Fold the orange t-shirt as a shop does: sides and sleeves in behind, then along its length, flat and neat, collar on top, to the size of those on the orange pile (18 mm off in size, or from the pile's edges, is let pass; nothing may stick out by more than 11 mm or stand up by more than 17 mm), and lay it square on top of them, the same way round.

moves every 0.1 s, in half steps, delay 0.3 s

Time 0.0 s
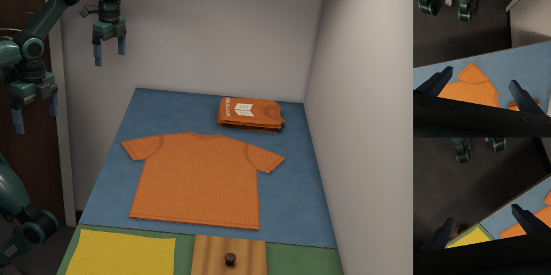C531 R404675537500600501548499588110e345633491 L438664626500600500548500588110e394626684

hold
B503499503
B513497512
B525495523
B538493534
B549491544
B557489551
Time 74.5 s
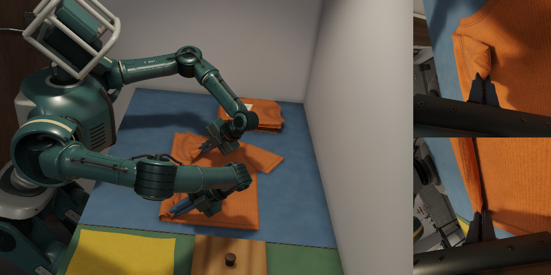C531 R496729516424564506564576495004e487664466 L517726594445574538561567459004e502663630

L501500498
L504500498
L506502499
L507502500497502501500
L507502500
R500500500500500500504 L506502499498500499510
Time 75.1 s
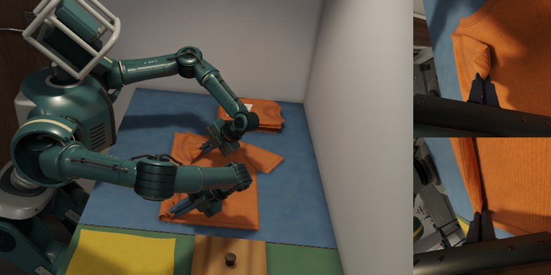C531 R496729516424565506564576495004e487664466 L517726594445574538561567459004e502663629

R500498500 L503500499500500500504
R500496500500500500506 L500496500500500500506
R500492500498500499500 L500494500499500497500
R500490500498500496508 L501490498498500496512
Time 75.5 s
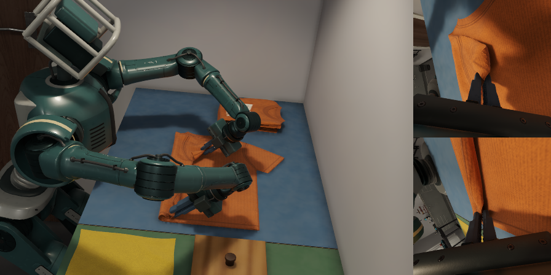C531 R496729516424565506564576495005e487664466 L518727594445575538561567457010e503664629

R500486500498500492500e493480496 L501488498496500495500
R502484501501500488511e488472492 L501486498496500492514
R503480499499500483500 L503484499492500490500
R503480499499500480514 L503484499490500486518
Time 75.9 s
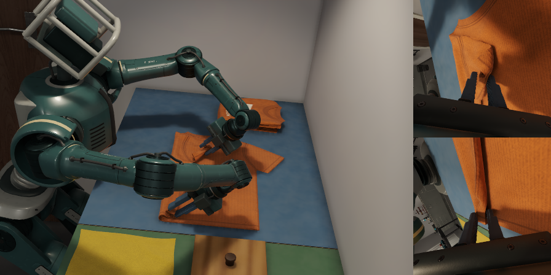C531 R496726516426567505567574494019e486661465 L519725594447576537563565456021e502662630

R504484501498500474500 L503486499488500482500
R504488501497500472515 L502490497486500481518e486476532
R504494501497500469500 L502496497485500480500
R506500499498500467514 L504502498486500478517
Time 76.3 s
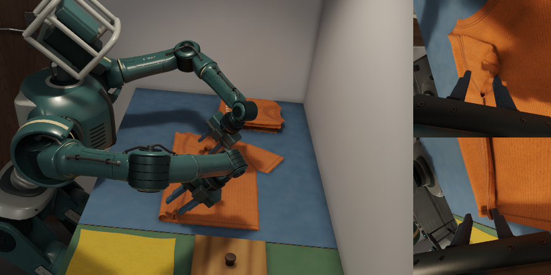C531 R496723516434575505575566494042e483657463 L519722594453582532568557453047e501660633

R507506500499500466500 L506504499484500477500
R507506500497500464508 L504506498484500477511
R504508501496500466500 L502508497484500477500
R504508498497500469500 L504508498486500478500
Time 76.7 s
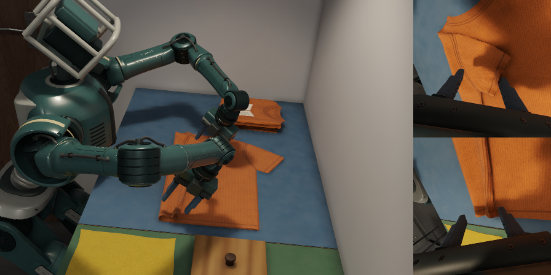C531 R498722516454589504588547493064e479650459 L520722593467591523575540448073e498656641

R504508498498500474500 L504508498488500482500
R504506501499500480500e484484494 L504508498490500486500
R502504501500500486500 L503506499494500491500e491496513
R502504501499500490500 L500502500496500495500
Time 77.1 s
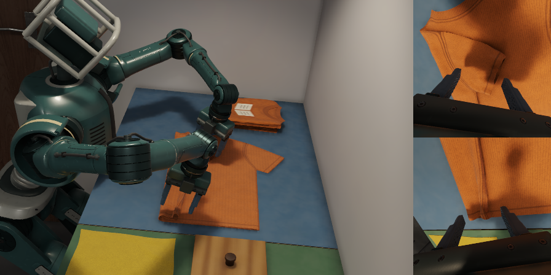C531 R499724516476597502597524492070e474646455 L521723593482598512580522444080e494655649

R501502498 L501500498498500496500
hold
R500500500 L500500500
hold
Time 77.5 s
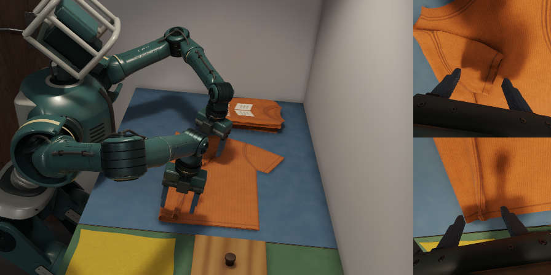C531 R499725516486599501599514492070e471644455 L521724592488599508581514443080e492655653

hold
R500502500499500497500
L502498501
R500504500501500496500 L504496501
R500508500500500493500 L506492499499500497496
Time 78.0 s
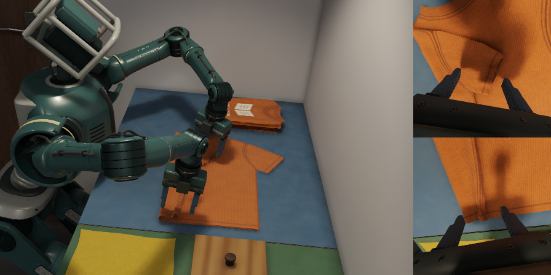C531 R499725516486599501599514492070e471644454 L521724592489599508581513443080e492655653

R501512498499500490500 L506490499
R501512498499500487500 L506488499498500496496
R503512499498500484500 L507488500499500494500
R503512502497500483500 L510486499499500494496
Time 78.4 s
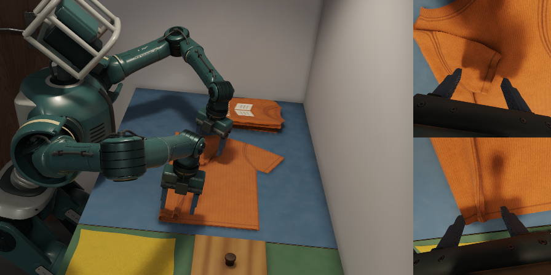C531 R499726516490600501599510492070e471644454 L522723592490599508581513443076e491655653

R504510501498500484500 L513484499499500494500
R507506500501498488500 L514482500497500493495
R511502498 L516482501498502492500
R518502498499500497500 L519484501498502492496
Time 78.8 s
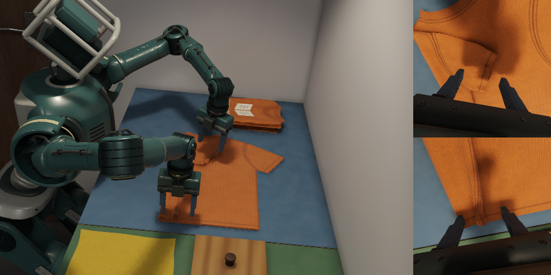C531 R500729516501600499600499492070e470643454 L524720592493600507582509443069e491653653

R524502497 L523488498498500492500
R527500496 L523492498498500492496
R528500497 L526498498500500493500
R528500497 L529500500501500496496
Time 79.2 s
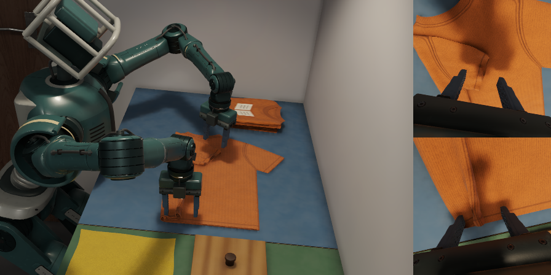C531 R503729516506600499600494492070e470643454 L527717592499600505582504442060e490652654

R532500495 L532502500504500498500e508494481
R537500496 L534500499504500498497
R537500496e511502512 L538500497504500498500
R538500497500500500496e511500512 L542500499504500498496
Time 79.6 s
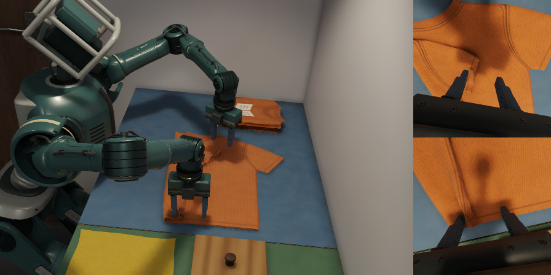C531 R510729515506600499600494492070e472645455 L534716592503600506582500443052e491652652

R539498495499500502500 L544500498504500498500
R538494497501500503495 L545502497502500497496
R538486497501500503500 L545502497502500497500
R537480498501500503494 L544502498503500495496
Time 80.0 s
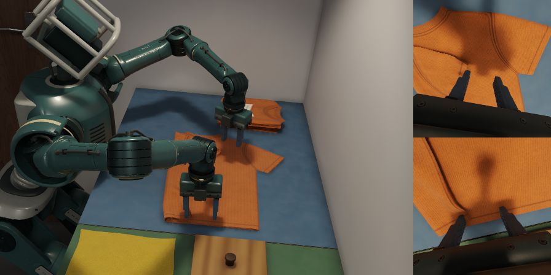C531 R517729514505600499600495492066e474645457 L541716592505600508582501443045e493652648

R537478498501500503500 L545500497505500496500
R537478496501500503496 L545502497504500498497
R537480496501500503500 L543502497502500497500
R536484497501500503495 L542502499502500497496
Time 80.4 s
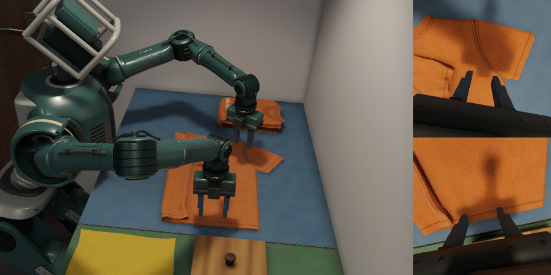C531 R525726514503600500600497492056e477646459 L551716591507599511582500443037e496654642

R537492498499500502500 L540502498504500498500e509504465
R538498497499500502496 L537504498504500498500e509504465
R537502496 L534504496502500497500
R534504496500500500496 L530508498
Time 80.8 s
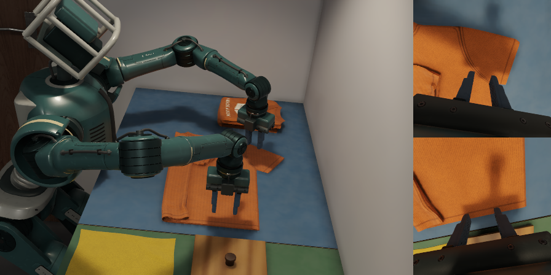C531 R532722513501600500600499492046e479647462 L560717591508599513582501443030e499656635

R533506498 L530512498
R533506498500500500497 L527516499
R530508498 L524518497
R528508497 L523520498
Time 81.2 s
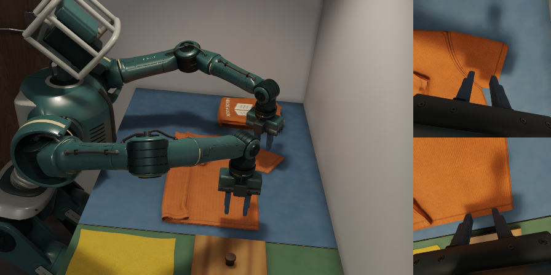C531 R540723512500600500600500493038e483650466 L567718590509599514582501443030e501658628

R526508498 L520518499
R523508498501500498496 L517518499
R520508499 L516516498
R518508498 L513514499
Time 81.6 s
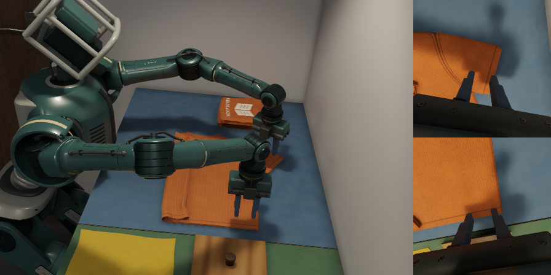C531 R546724512499600500600501492035e486653470 L572722590509599514582501443030e503662623

R513506499 L511510498
R510504499 L508508498
R507504500 L506506499
R506502499
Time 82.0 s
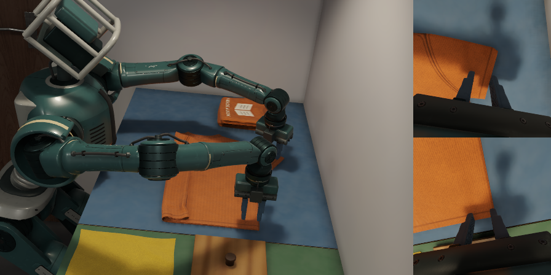C531 R551726512500600500600500493031e488655472 L575725589509599514582501443030e504665618

R503500499
L500500500
hold
hold
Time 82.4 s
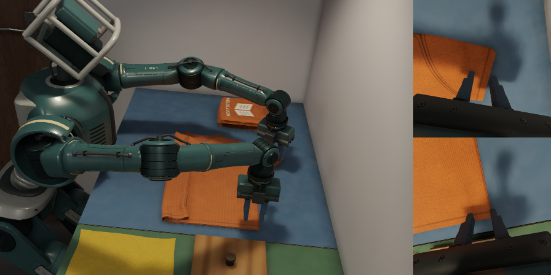C531 R552727511500600500600500492031e488656473 L576726589509599514582500443030e504667616

R500504500 L500504500
R500508500 L500508500
R500512500 L499512502
R500514500497500501500 L499514502501502498500
R500512500e502496508 L499514502
R500510500500502500500e502498504 L500510500
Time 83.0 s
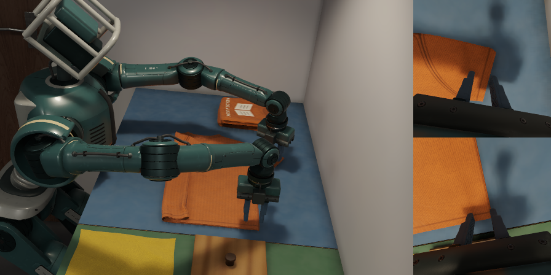C531 R552728511500600500600500492031e488657474 L576727589509599514582500443030e504667616

hold
L498502499
hold
hold
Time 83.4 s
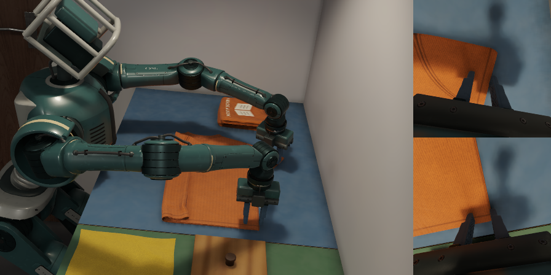C531 R552730512500600499600500492031e489657475 L576730590510598514581500442030e504668618

R500500500 L502500501
R500504500 L502504501
R500510500 L500510500
R500512500 L500512500
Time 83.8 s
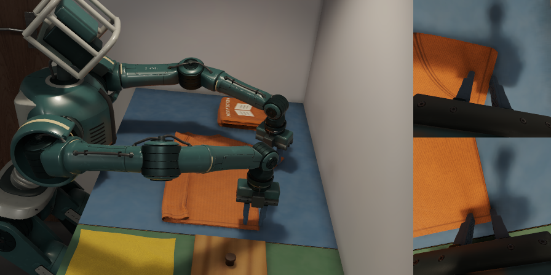C531 R552730511500600500600500492031e489657474 L576730589510598515581500442030e504668618

R500512500 L500510500
R500510500500500500497 L502508501
R500510500500500500509 L502508501
L502508501
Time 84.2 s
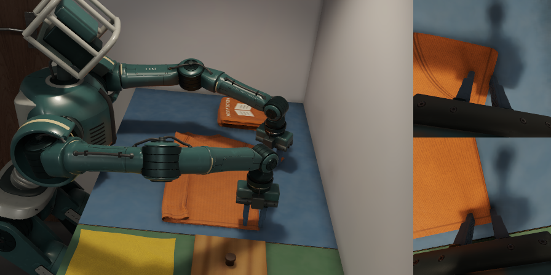C531 R552732511500600500600500492032e489658474 L576732590510598515581500442030e504669618

hold
R500508500
hold
hold
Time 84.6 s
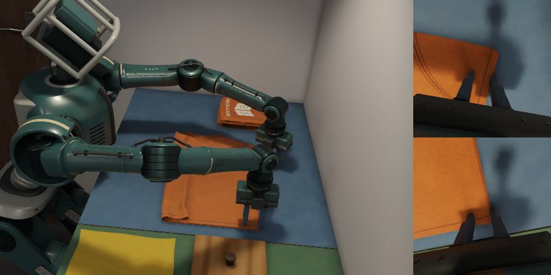C531 R552732511500600500600500492030e489658474 L576732590511598514581500442030e505669618

R500508500500500500495 L501508503500500500495
R497508501 L499508502
R496508499500500500492 L498508503500500500490
R496508499 L495508504
R496508499500500500495 L495508504502500501496
R493508500 L495508504
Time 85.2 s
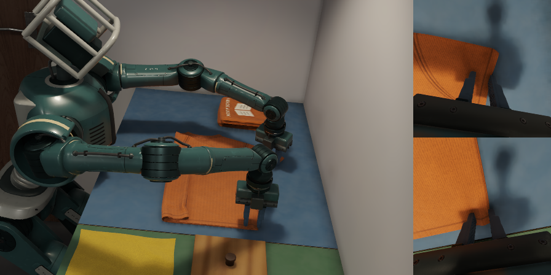C531 R552732512500600500600500492022e489658474 L576732590511598514581499442022e505669618

R493508500499498502495 L495508504501500503494
R493508500 L494508506499500502500
R494508501500500500497 L496508507500500500497
R493508500 L494508506
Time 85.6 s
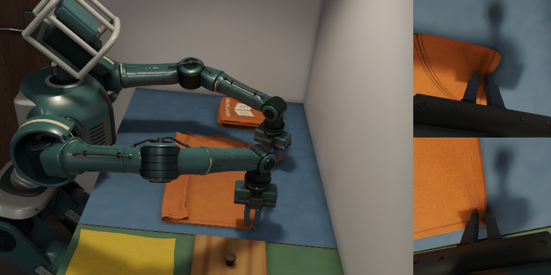C531 R550732512500600500600500492012e489658473 L575732590511598515581500442012e504669620

R493508500 L495508504
R496508499499500502500
hold
hold
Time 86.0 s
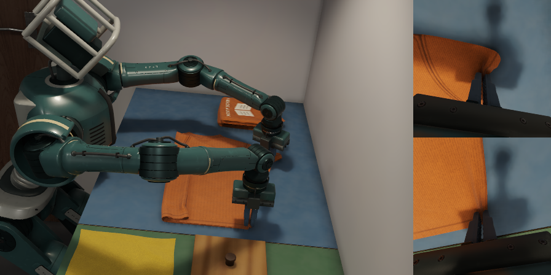C531 R549732512501600500600499492006e488657472 L574732591511598514581499442005e504668622

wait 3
L501510503
R498510499
L499508502
R498508499
hold
L501510503
hold
L499508502
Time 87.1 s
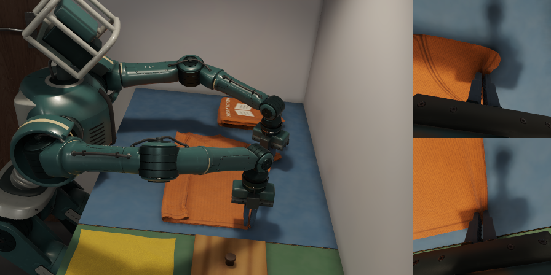C531 R549732512500600500600500492006e488657472 L573732591511598514581499442005e504668623

hold
hold
R498510499
hold
R498508499 L501510503
hold
hold
L501508503
hold
hold
R498510499
hold
R498508499
hold
L499510502
hold
hold
R498510499 L501508503
hold
R498508499
hold
L500510500
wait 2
R498510499
L499508502
hold
R498508499
L502510501
hold
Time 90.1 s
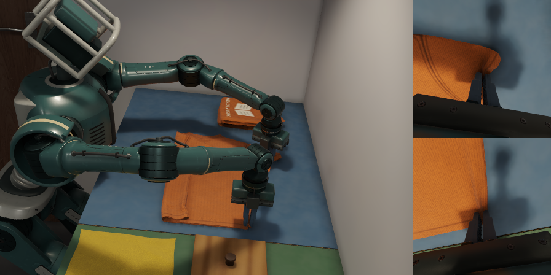C531 R549732512500600500600499492006e488657472 L573732591511598514581499442005e504668623

L500508500
hold
hold
R498510499
hold
hold
R498508499
L502510501
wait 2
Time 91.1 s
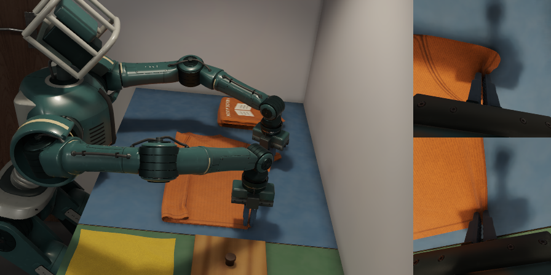C531 R549732512500600500600500492006e488657472 L573732591511598514581500442005e504668623

hold
R498508499499500502497 L500508500500500500497
hold
hold
R501508498
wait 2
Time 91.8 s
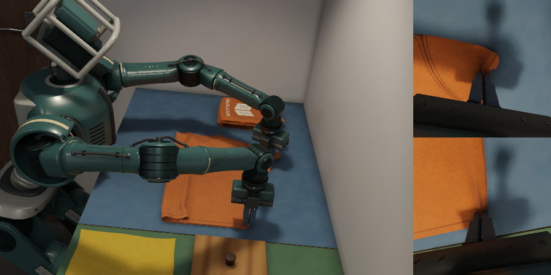C531 R549732512500600499600500492004e488657472 L573732591511598514581499442004e504668623

hold
R500506500 L502504501
R500506500500500500500 L499502502499498502500
R498504499499500497500 L499496502498498499500
R498500499501500496500 L497488501497496498500
R498498499499500494500 L497480501495496497500
R497494501500500493500 L493474500495494497500
R494490501500498493500 L490470501494492494500
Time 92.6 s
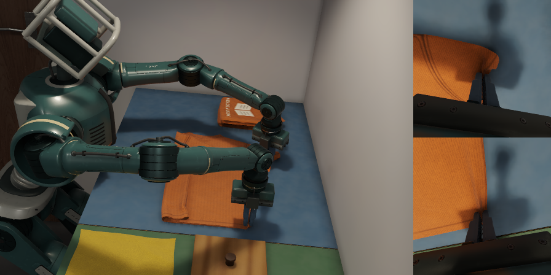C531 R549732512501600499600499492004e488657472 L573732592511598514582499443004e504668624

R496488499499498490500 L487468501493492493500
R496488499499500490500 L484466502492492494500
R493490500498500489500 L477466502492490494500
R490488501499500487500 L473466501489486491500
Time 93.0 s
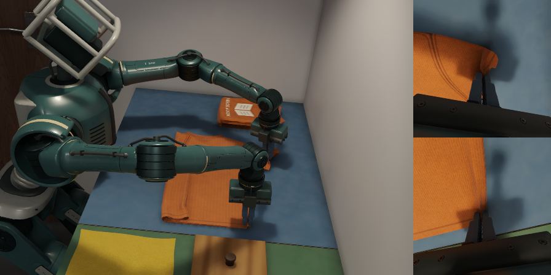C531 R548731512505600499600495492004e486655470 L572727592513599511584495446004e503664628

R486488500499500483500 L466468504489482488500
R482488502499500480500 L453466505487478487500e469468561
R477488502499500480500 L442466504487474484500e461466565
R474490502499500480500e476484474 L432470505485472483500e457472568
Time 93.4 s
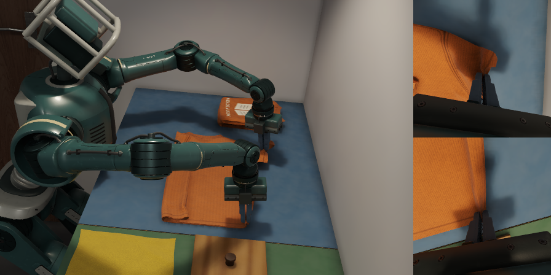C531 R547728512514599498599486493004e483651467 L567719592519598506587486454004e500660637

R474492502497500479500e478494471 L427476504485472483500e458480563
R473496504498500477500e479496474 L427488504487472484500e462486554
R473498504498500477500e482502473 L429498505490470483500
R473502501497500476500e485512473 L429508505494468484500
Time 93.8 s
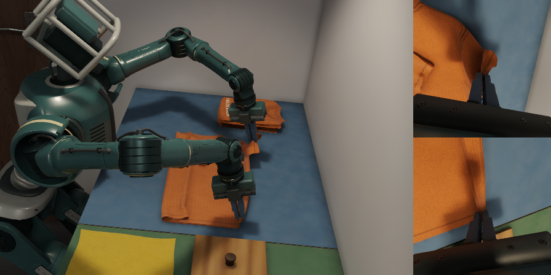C531 R542726512528596498596472493004e478647461 L556712593530595501592471472004e492653651

R473504501497500476500e487512477 L430516504497468483500
R474508502500500476500e490508483 L435522504497468483500
R477506502500500476500 L439522505497470483500
R480506501498500477500 L446522505497472483500
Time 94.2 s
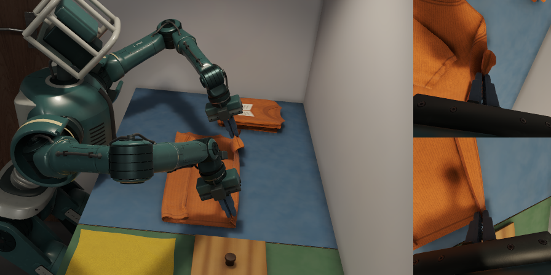C531 R536725513544590496589456493004e474647456 L541711594542591501590458494003e485651661

R483508501496500481500 L453524505498474484500
R484508502497500483500 L459524504501478488500
R486506503498500484500 L464522503503484492500
R490506501500500486500 L469522503503486492500
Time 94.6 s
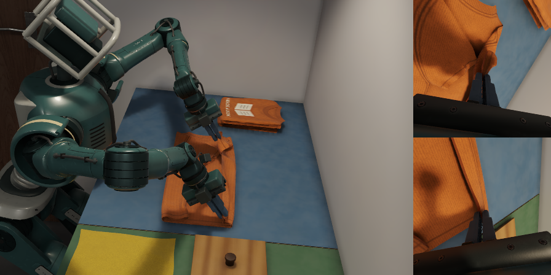C531 R531726513559581496580441494004e473649453 L528715595553584510583446514003e484650662

R492506502499500487500 L474522502503486492500
R493506500498500489500 L479520503504488493500
R493506500499500490500 L482520502503490495500
R494504501501500491500 L484516502502490494500
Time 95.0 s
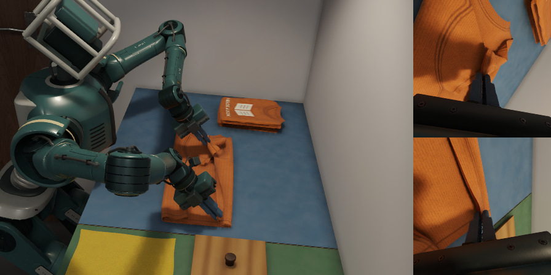C531 R528728513569572495572431494004e474652452 L519720596558579519575439525003e488652656

R496504502500500493500e503518495 L487514501501492496500
R497504501500500493500e503522495 L491512499502494497500
R498502499499500494500e502522494 L494510501502494497500
L497506501
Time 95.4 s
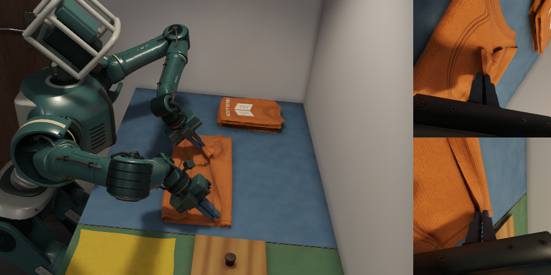C531 R527729514573568494568426495004e474654452 L516724596560577524571436529003e491653652

R500502500499500497500 L497506501
hold
hold
hold
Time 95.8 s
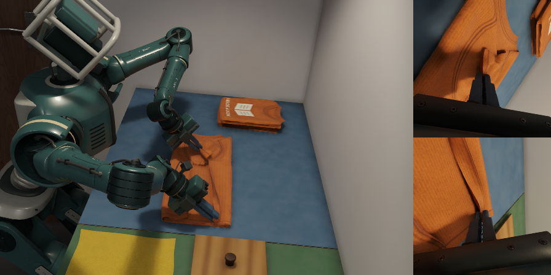C531 R526729513576565494565424495004e475658451 L514726596560575527568434531003e493654649

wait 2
R497498501 L497498501499498497500
R496498499
R496498499 L496498499
R496498499500500500510 L496498499501500498510
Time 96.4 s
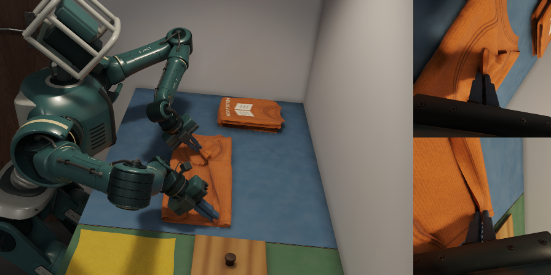C531 R526729514576564494564423495004e475659451 L514726596560575527568434531003e493654649

R497496501500500500504 L497496501501500498504
R500494500500500500503 L500496500502500501504
R500494500501500503500 L500492500501500503500
R500488500501500506508 L498488499498500503511
